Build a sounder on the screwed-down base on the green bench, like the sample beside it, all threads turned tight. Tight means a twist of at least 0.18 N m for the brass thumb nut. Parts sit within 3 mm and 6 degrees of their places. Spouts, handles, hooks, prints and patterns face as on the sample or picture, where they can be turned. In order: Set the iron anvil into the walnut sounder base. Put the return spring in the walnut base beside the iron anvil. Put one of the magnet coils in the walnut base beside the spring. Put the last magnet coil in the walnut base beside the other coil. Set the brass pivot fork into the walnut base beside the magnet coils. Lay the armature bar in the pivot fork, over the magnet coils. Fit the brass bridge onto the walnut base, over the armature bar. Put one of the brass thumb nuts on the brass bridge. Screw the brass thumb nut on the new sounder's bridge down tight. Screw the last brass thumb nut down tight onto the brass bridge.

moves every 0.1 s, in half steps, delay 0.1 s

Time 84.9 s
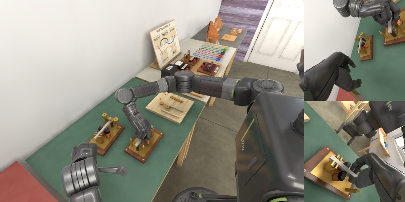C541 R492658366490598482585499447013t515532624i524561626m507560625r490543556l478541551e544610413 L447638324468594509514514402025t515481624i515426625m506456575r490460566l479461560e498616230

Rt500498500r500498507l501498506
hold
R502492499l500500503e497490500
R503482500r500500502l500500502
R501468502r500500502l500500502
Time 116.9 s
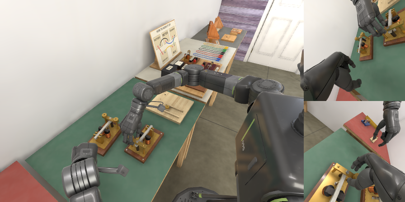C541 R485652362500600501447500415028t519526625i523569625m506569625r490540566l478539559e559609428 L447638324468594509514514402025t515481624i515426625m506456575r490460566l479461560e498616229

R466500528
R457500533t498498500m499492498
R460500533m499488498
R469500529m499490498
R495500494i498490499m500498500
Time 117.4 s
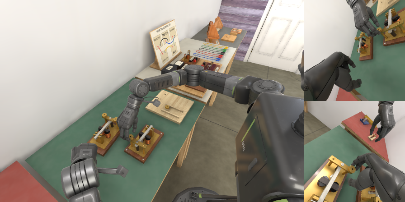C541 R478652369500600500447500415033t516525624i525577626m506568625r490540566l478539559e557609426 L447638324468594509514514402025t515481624i515426625m506456575r490460566l479461560e497616230

R517498459i499490498m500502500
R520496457i500493499m500503501
R513496477
Ri500498500
Ri501503500
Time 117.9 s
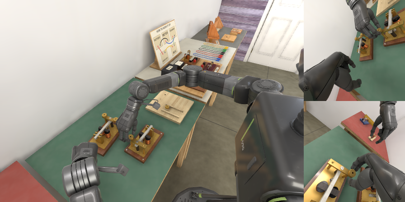C541 R479652364500600500447500415027t515524624i523565625m506569625r490540566l478539559e556609425 L447638324468594509514514402025t515481624i515426625m506456575r490460566l479461560e497616230

R500500500
hold
hold
R503498498i500501501
hold
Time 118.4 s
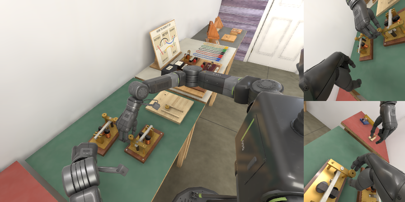C541 R479652363500600500447500415029t515524624i524569625m506569626r490540566l478539559e556610425 L447638324468594509514514402025t515481624i515426625m506456575r490460566l479461560e497616230

R502498499
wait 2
R502498499
R498498497
R477498493
R460498488
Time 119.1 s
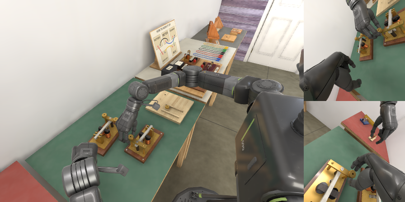C541 R479653363500600500447500415030t515524624i524569626m506569626r490540566l478539559e555610425 L447638324468594509514514402025t515481624i515426625m506456575r490460566l479461560e497616230

R476498486
R506498485t500504500e497494500
R529498485
R535498480t504504500
R534498476t508505500
